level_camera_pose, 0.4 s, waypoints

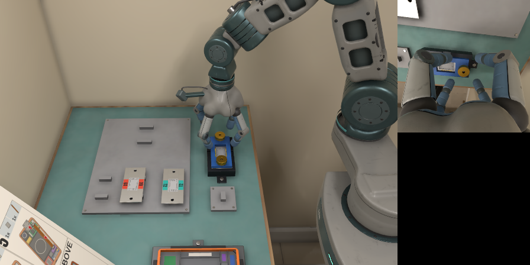R 51 709 765, 0 100 0, 62 0 78, 73, tips 0 -46 157, 46 0 157, 0 46 157, -46 0 157. Base. Camera 761, 0 68 74, 100 1 0
R513677441500600500562500578073t500500500i500500500m500500500r500500500 B500500500

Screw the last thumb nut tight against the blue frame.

R513674441500600500562500578075t500499500i501500500m500501500r498500500
